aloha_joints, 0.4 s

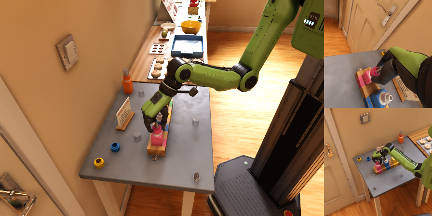R joints 20 -6 95 -79 -10, 582 -100 117, 0 0 -100, 99 17 0, 19, tips 17 22 125, 16 67 126, 6 45 69, -10 42 61. Torso joints 803. Base. Camera 738 397 657, -26 -71 -65, -93 36 -2
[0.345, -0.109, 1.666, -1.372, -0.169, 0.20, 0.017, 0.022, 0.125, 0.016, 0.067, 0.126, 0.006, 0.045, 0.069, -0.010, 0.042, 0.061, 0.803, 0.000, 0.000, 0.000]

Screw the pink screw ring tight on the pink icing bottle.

[0.346, -0.109, 1.667, -1.375, -0.167, 0.23, 0.003, 0.021, 0.124, 0.028, 0.068, 0.126, 0.006, 0.045, 0.069, -0.010, 0.042, 0.061, 0.803, 0.000, 0.000, 0.000]
